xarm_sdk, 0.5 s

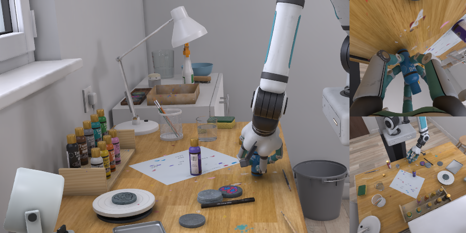R 357 54 806, 11 -64 -76, 13 -74 65, 35, tips 0 -27 146, 21 -7 146, 15 19 146, -15 20 146, -22 -7 146. Camera 376 1409 1268, 14 -96 -24, -99 -13 -6
arm.set_servo_cartesian([357.4, 53.6, 806.1, 139.1, 0.0, 9.9])
arm.set_gripper_position(189)
arm.move_thumb(0.0, -27.0, 145.8)
arm.move_index(20.6, -7.0, 146.1)
arm.move_middle(15.1, 19.2, 146.0)
arm.move_ring(-15.4, 20.2, 146.1)
arm.move_little(-21.9, -7.4, 146.2)

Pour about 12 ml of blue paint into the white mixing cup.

arm.set_servo_cartesian([357.2, 53.7, 824.7, 139.1, 0.0, 10.0])
arm.set_gripper_position(111)
arm.move_thumb(0.0, -23.4, 144.3)
arm.move_index(14.3, -4.8, 142.8)
arm.move_middle(10.2, 14.3, 143.3)
arm.move_ring(-10.9, 14.6, 143.1)
arm.move_little(-15.0, -4.9, 142.7)
